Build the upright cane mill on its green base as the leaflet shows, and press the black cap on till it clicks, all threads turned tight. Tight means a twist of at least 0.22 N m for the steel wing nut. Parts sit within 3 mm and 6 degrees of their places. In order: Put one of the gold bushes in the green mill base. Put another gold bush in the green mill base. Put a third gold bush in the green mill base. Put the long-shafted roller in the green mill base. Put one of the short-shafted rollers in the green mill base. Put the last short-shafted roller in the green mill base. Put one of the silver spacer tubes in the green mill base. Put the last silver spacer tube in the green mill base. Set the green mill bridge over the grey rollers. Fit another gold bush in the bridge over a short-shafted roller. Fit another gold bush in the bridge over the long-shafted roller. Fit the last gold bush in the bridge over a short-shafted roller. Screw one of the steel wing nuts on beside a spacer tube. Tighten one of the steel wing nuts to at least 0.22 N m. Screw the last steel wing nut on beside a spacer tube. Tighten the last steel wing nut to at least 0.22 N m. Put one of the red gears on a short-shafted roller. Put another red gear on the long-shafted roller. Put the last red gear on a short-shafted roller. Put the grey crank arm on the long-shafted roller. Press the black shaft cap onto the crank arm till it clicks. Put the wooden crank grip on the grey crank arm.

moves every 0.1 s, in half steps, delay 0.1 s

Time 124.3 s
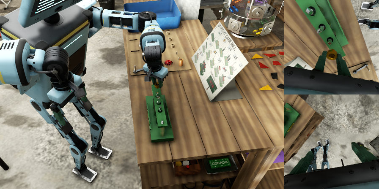C545 R430657390501600500452500412110e353596383 L508707468511598515424499565029e498657538

L500504487
hold
hold
L499512503
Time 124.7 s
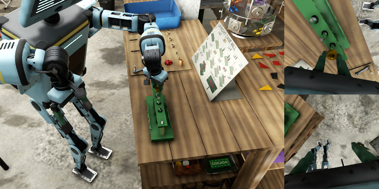C545 R430657390501600500452500412110e353596383 L508708467512598514425500566029e497657536

L501526502
L501530502
L501526502
L500526500
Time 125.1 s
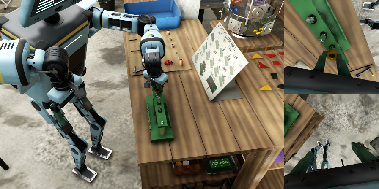C545 R430657390501600500452500412110e353596383 L508713467512598514425500566029e497660537

L500526500
L500524500
L500522500
L500520500
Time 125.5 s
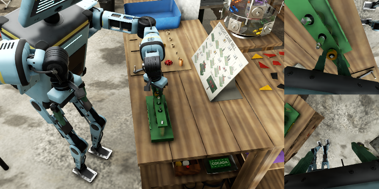C545 R430657390501600500452500412110e353596383 L508719467512598514425500566029e497662537

L500518500
L500512500
hold
hold
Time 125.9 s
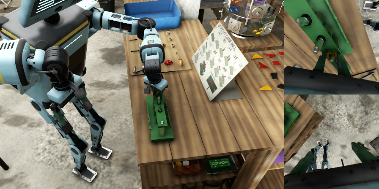C545 R430657390501600500452500412110e353596383 L508721467512598514425500566029e497664537

L500500500500500500515
hold
hold
hold
hold
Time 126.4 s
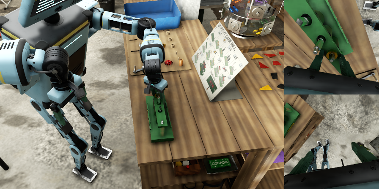C545 R430657390501600500452500412110e353596383 L508721467512598514425500566044e497664537

hold
L500496500
L500472500
L501446506
L504438533497490499500
L508452565496478500500
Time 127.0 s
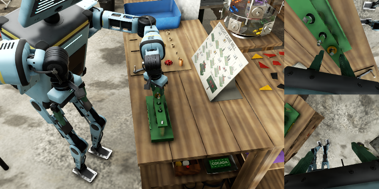C545 R430657389501600500452501412110e353596383 L508712470512598513423501564044e498660540

L513476591496470500500
L515500603495466498500
L514514610493462499500
L514518610493462499500
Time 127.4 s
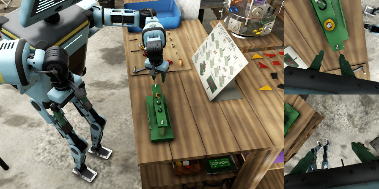C545 R430657390501600500452501412110e353596383 L511710491510599511410504543044e499660562

L515522608495464498500
L515524608496464500500
L514526606496464500500
L514526606495462498500
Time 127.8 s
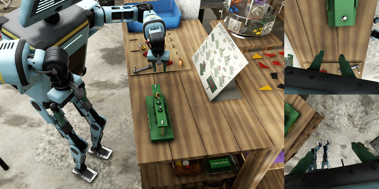C545 R430657390501600500452501412110e353596383 L514715514508599510402506517044e494662584

L515526608495462498500
L515526608496464500500e453486588
L515526608494464501500e448486582
L515526608494464501500e445488576
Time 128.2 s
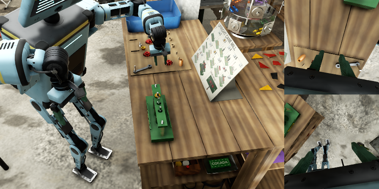C545 R430657390501600500452501412110e353595383 L517721537507600507401507489044e483660604

L515526608496464500500
L515526608496464500500
L514524606496464500500
L514526606496464502500
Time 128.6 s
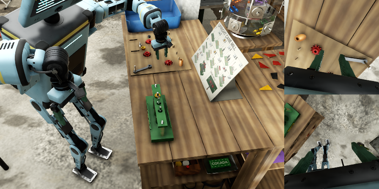C545 R430657390501600500452501412110e353596383 L520727560505600505408506462044e471658617

L515526608496462502500
L515526608496464500500
L515526608496464500500
L515526608498464501500
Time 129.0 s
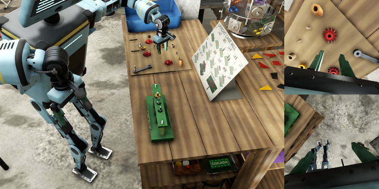C545 R430657390501600500452501412110e353596383 L523732583503600503421504439044e462654625

L515526608498462501500
L514526606496464502500
L514524606496464502500
L513524604498464501500
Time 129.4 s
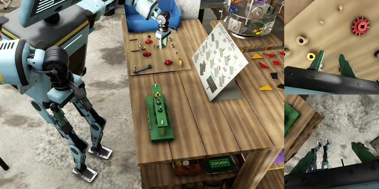C545 R430657390501600500452500412110e353596383 L526738606500600501441501419044e458653627

L512522587498470501500
L509516562498478501500
L505508531
L502502510
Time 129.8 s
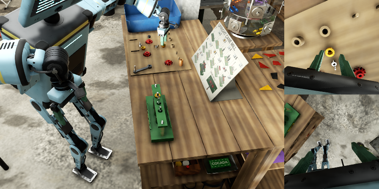C545 R430657390501600500452500412110e353596383 L528742620499600500455499411044e459654626

hold
hold
L498514501502500499500
L498526501
L500530500
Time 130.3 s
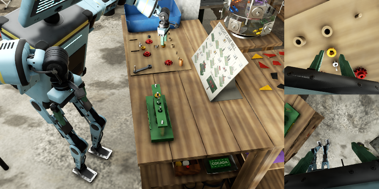C545 R430657390501600500452500412110e353596383 L528743620500600500455500411044e459654626

L500526500
L500516500
hold
hold
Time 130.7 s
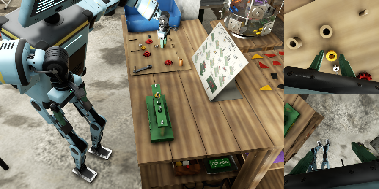C545 R430657390501600500452500412110e353596383 L528748620500600501455500411044e461655625

hold
L500500500500500500460
L500500500500500500460
L500500500500500500460
hold
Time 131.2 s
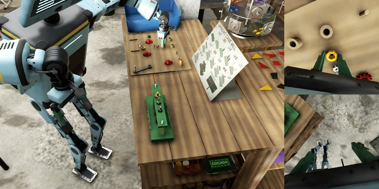C545 R430657390501600500452500412110e353596383 L528748620500600501455500411029e461655625

hold
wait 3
L498474492
L496448478
L494446445500502500500
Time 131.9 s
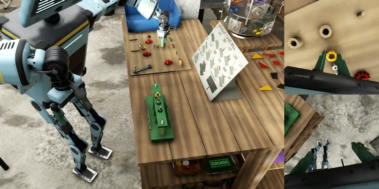C545 R430657390501600500452500412110e353596383 L528743618500600501455501411029e459653627

L488460413500504500500
L487468396500504500500
L489470395500504500500
L489474395498506501500
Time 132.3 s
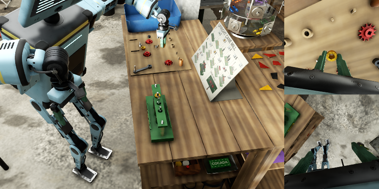C545 R430657390501600500452500412110e353596383 L525735598501600501453501412029e459652627

L488474393
L486472394501504502500
L486472394501506502500
L487474396e540510473
